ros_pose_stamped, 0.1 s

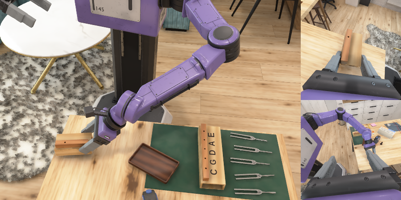R 418 -79 369, -4 83 -55, 99 10 9, 94. L 598 95 52, 24 -67 -71, -94 -33 -1, 59. Camera 1083 438 830, -66 -18 -73, -27 96 0
right_pose: {position: {x: 0.4180, y: -0.0792, z: 0.3691}, orientation: {x: -0.574, y: -0.668, z: -0.345, w: 0.325}}
right_gripper: {position: 0.0940}
left_pose: {position: {x: 0.5977, y: 0.0953, z: 0.0524}, orientation: {x: 0.752, y: -0.536, z: 0.314, w: 0.220}}
left_gripper: {position: 0.0593}

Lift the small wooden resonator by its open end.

right_pose: {position: {x: 0.4179, y: -0.0797, z: 0.3690}, orientation: {x: -0.574, y: -0.668, z: -0.344, w: 0.325}}
left_pose: {position: {x: 0.5900, y: 0.0957, z: 0.0527}, orientation: {x: 0.798, y: -0.464, z: 0.332, w: 0.193}}
left_gripper: {position: 0.0494}
